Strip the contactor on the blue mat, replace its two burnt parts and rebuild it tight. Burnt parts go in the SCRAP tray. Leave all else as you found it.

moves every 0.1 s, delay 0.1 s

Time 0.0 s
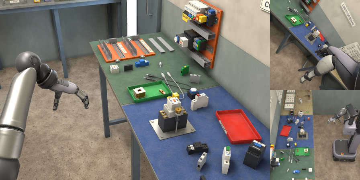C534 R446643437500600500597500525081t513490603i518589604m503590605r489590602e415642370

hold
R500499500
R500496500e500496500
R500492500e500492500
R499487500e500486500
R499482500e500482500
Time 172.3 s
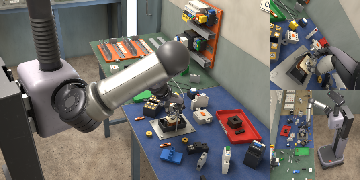C534 R538682476500600500595500532024t513520604i520556606m506557605r491536547e524587413

R499500500
hold
R499501500
R499501501
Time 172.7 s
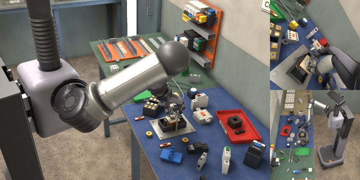C534 R538682476500600500595500532024t513520604i520556606m506557605r491536547e524587414

R499503501
R499505501
R499506500
hold
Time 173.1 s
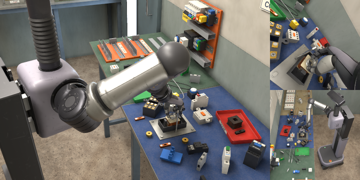C534 R538684476500600500595500532024t513520604i520556606m506557605r491536547e524588414

hold
hold
Rt500506499i500496499
Rt500502500i500499500m500499500
Rt500499500i500501500m500501500
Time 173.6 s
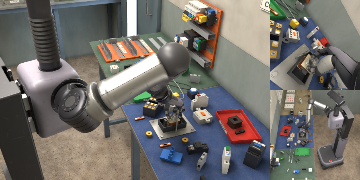C534 R538685476500600500595500532024t513520604i520556606m506557605r491536547e524589414

Rt500498500i500503500m500502500
Rt500497500i500504500m500504500
Rt500496500i500504500m500505500
Rt500497500i500506500m500505500r500499504
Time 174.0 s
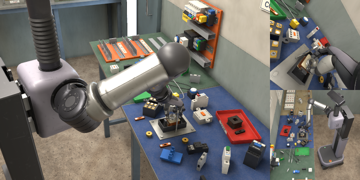C534 R538685476500600500595500532030t513517604i520560606m506560605r491536547e524589414

Ri500504500
Rr500499505
Rr500499504
Rr500499504
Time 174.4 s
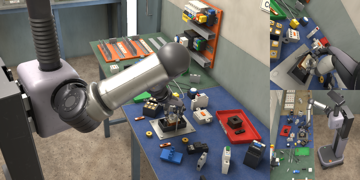C534 R538685476500600500595500532037t512515604i520564606m506564605r491534552e524589414

hold
hold
R499484500t500492500i500508500m500508500
R499468499500501500500t500484500i500516500m500516500e492483485
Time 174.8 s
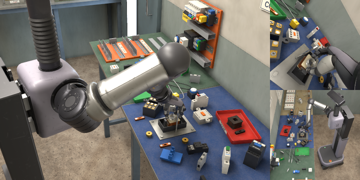C534 R538685476500600500595500532038t512514604i520565606m506565605r491534555e524589414

R498453495500503500500t500477499i500520500m500522500e487475476
R497449488500506500500
R496459479500509500500i500508499
R495475471500513500500
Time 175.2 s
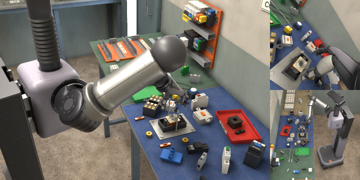C534 R538669474500600500596500527081t512492604i520586605m506587606r491534555e520581407

R495493461499518500500
R494505453499521500500
R493518448499523500500
R493527446500524500500
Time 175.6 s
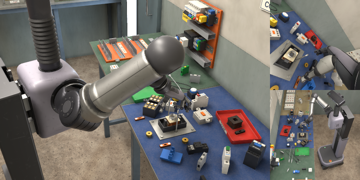C534 R536666459500600500600500505081t512490603i520587605m506588605r491534555e517577398

R493532446500525500500
R493533447500524500500
R493531454499521499500e511518489
R494527463499517499500
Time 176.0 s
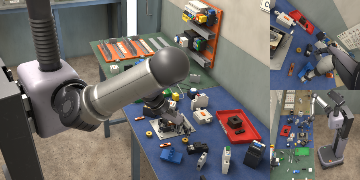C534 R534678439500600501597501475081t512490603i520587605m506588605r491534555e519581392

R496517478499511500500
R498508490
hold
hold
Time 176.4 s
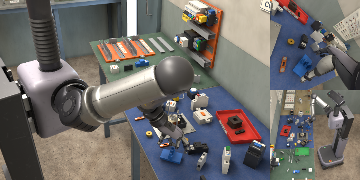C534 R533684431500600500593500463081t512490603i520587605m506588605r491534555e522586390

R499499501
R499501501
R499512502
R498524502500499500500
R499529501
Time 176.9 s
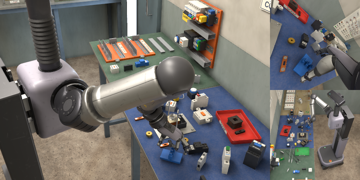C534 R533686431500600500593500463081t512490603i520587605m506588605r491534555e523586391

R499526501
R499517500
hold
hold
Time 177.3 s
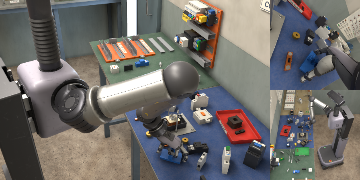C534 R533695432500600500593500464081t512490603i520587605m506588605r491534555e527593396

hold
Rt500507501i500497500m500496500
Rt500508501i500496500m500495500
Rt500507501i500497500
Rt500501500i500505499m500495500
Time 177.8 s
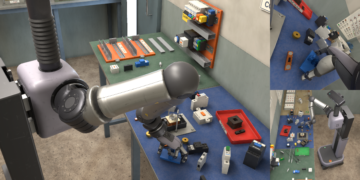C534 R533695431500600500593500464076t513496604i520583606m506585605r491534555e527593396

Rm500495500
Rm500495500
Rt500504501i500502500m500499500
Rt500511502i500497501m500497500r500500499
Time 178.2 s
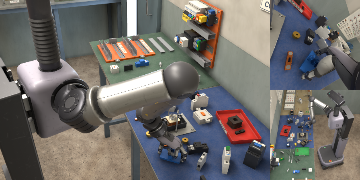C534 R533695432500600500593500464075t513495604i520586606m506580605r491534555e527593396

Rt500518502i499493502m500494500r500500497
Rt500518501i499493502m500491500
Rm500489499
Rr500500498
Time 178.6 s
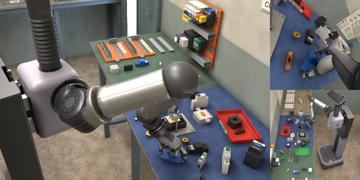C534 R533695431500600500593500464070t513500605i520583606m506582605r491534552e527593396

Rr500500498
Ri500495501r500500498
hold
Rm500490500r500501498
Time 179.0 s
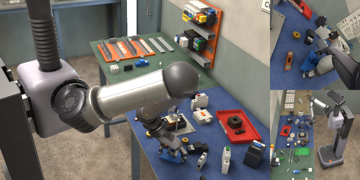C534 R533695431500600500593500464070t513499605i520583606m506581605r491534550e527593396

R499499501
R499495501
R499490502500499499500t499516500r500501498
R501476509500496499500
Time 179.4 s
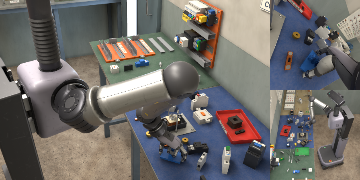C534 R533694432500600500593500464070t513500605i520583606m506581605r491535549e527593396

R501464518500492500500
R503456530500487500500e484473493
R503454538500484500500
R504454542500482500500
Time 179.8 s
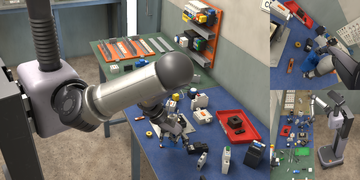C534 R534682439500600500597500475070t512500605i520583606m506581605r491535547e523585394

R505455543500481500500
R504459541500482500500
R504465540500483500500
R505478544500481500500
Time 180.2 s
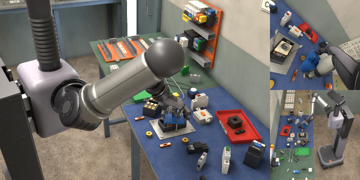C534 R536666454500600500600500497070t512500605i520583606m506581605r491535547e517577394

R506490549500479500500
R505498549500479500500
R504504543501481500500
R503518529501487500500
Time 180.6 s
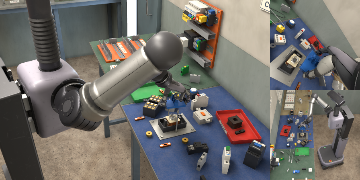C534 R538663470500600499597500522070t512500605i520583606m506581605r491535547e517576401

R501532516501492500500t501515501m499489500r500501500
R500540506e515523519
R499539502e514523516
R499526500
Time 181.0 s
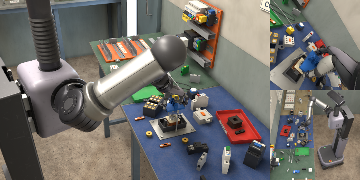C534 R538674476499600500595501532070t512499605i520583606m505581605r491536547e521581409

hold
hold
hold
hold
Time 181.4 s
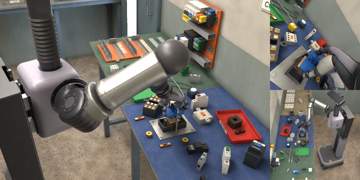C534 R538679476500600500595500532070t513499605i520583606m505581605r491536547e523585412

hold
R499500501
R498501500501500499500
R498503500502500499500
R498504500
R499505500
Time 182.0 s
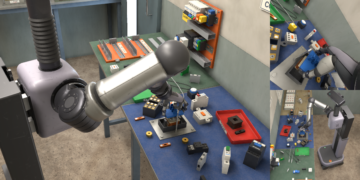C534 R538680476500600502595499532070t513499605i520583606m505581605r491536547e523586412

R499506500t499516501
R499506500
R499506500
hold
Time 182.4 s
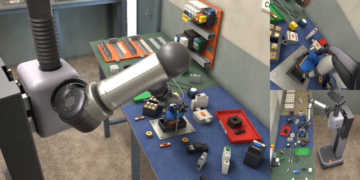C534 R538682476500600502595499532070t512499605i520583606m505581605r491536547e524587412

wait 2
R499500501t500511501i500497501m500492500
Rt500503500i500499500m500498500
Rt500499500i500501500m500501500
Rt500498500i500502499m500502500
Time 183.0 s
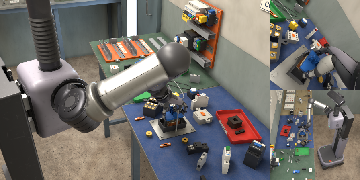C534 R538683476500600502595499532071t512499605i520583606m505581605r491536547e524588413

Rt500498500m500504500
hold
Rt500499500
Ri500503499
Ri500504499
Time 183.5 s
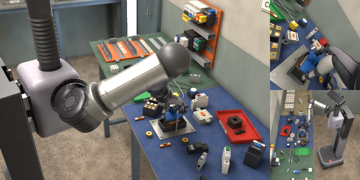C534 R538683476500600502595499532077t511495604i519582606m505585605r491536547e524588413

hold
hold
Rt501498500m500502500r500499503
Rr500499504
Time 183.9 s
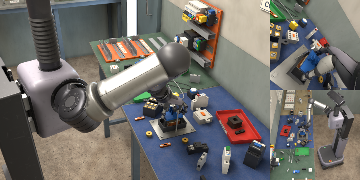C534 R538683476500600502595499532078t512495605i520586605m505585605r491536547e524588413

Rt501498500r500499504
Rt500498500r500499504
Ri500501500r500499504
R499498500r500499504
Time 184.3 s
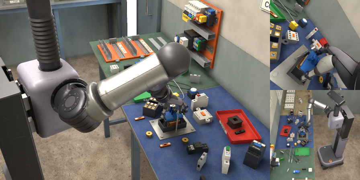C534 R538683476500600502595499532081t512492604i520586605m505587605r492535552e524588413

R499493500
R498485501
R494473505500504500500
R489464511499511500500
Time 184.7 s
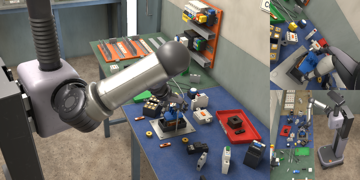C534 R538680476500600502595499531081t512491604i520586605m505587605r492534556e524587412

R482462521499520500500
R475465529499528500500
R471475532499531500500
R471485531499530500500
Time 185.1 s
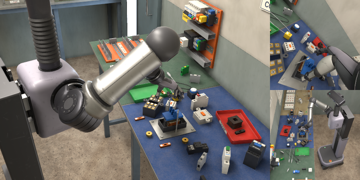C534 R532667484501600501600499506081t512491604i520586605m505587605r492534556e518580419

R472495529499528501500
R475503527499526501500
R479517522500522501500
R483529517500517500500
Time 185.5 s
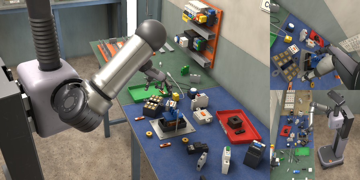C534 R522666494500600500596500471081t512491604i520586605m505587605r492534556e511581436

R487535513500513500500
R490533510500510500500
R494521506
hold
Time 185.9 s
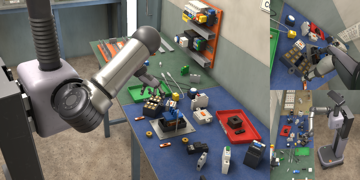C534 R518677499500600500590500456081t512491604i520586605m505587605r492534556e508590448

hold
R499500499500500500500
hold
R500503500t500506501i500496500m500495500
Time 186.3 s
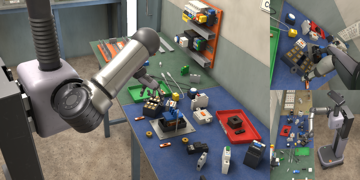C534 R518679499500600500589500455081t512491604i520586605m505587605r492534556e508592449

R500513499500499500500i500496500
R500524498500498500500i500498500m500495500
R499529498t500502500i501501499
R499526499i501503498
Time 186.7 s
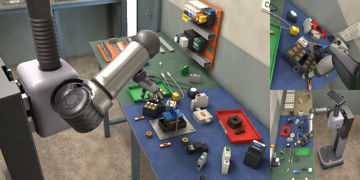C534 R518684499500600500590500456071t512497605i519579607m505582605r492534556e508594450

R499516500i501503498
Rt500503500i500507498m500498500
Rt500509501i500504499m500495500r500500498
Rt501515501i500499500m500492500
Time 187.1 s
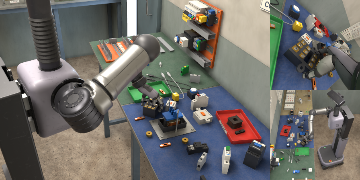C534 R518690499500600500590500456069t513499605i520581607m505580605r492534556e508599452

Rt500497500i500500499m500501500r500500501
Rt500495499i500503498m500496500r500500501
Ri500508498m500495500
Rt500497500m500495500
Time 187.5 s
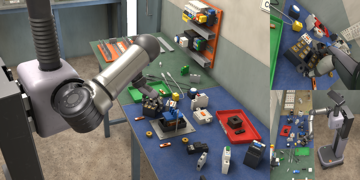C534 R518690499500600500590500456063t513501605i519579607m505576605r492534555e508599452

Rt500498500m500495500
Rt500509500i500499500
Rt501526498i500489502m500490498r500500498
Rt502539493i499482503m500484496
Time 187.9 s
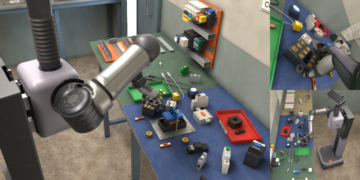C534 R518690499500600500590500456062t513503605i519584606m505570605r492534555e508599452

Rt502538492i499483502m500480494r500500497
Rt502536490i499485500m500473492
Rt502537490i499485499r500500498
Rr500500498
Rt502537489i500488499r500500498
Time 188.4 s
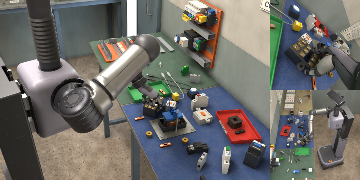C534 R518690499500600500590500456052t514508605i519573607m505572605r492534552e508599452

hold
Rt501537489r500501498
R500496500
R500485499
R501471497500503500500r500501498
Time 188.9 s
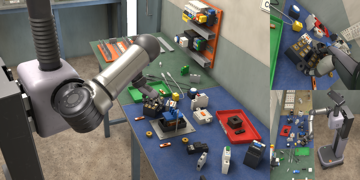C534 R518689499500600500590500456052t514508605i520573607m505572605r492535549e508599452

R505455491501508499500
R509444484501514499500
R512439479501519499500
R513440476501523499500
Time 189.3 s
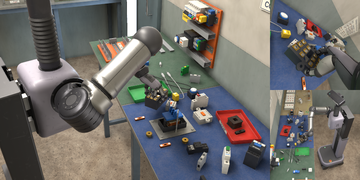C534 R520673495501600500584500446052t514508605i520573607m505572605r491536547e509590446

R517449470502529499500
R520460465502533498500
R522474462501536498500
R521487465501534498500
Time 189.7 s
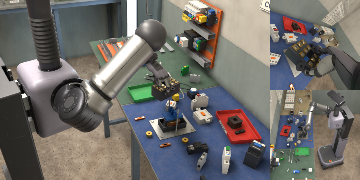C534 R527656484503600502559500420052t514508605i520573607m505572605r491536547e511581436

R515508474500526498500
R509527483500516499500
R504539492500508499500
R501539497
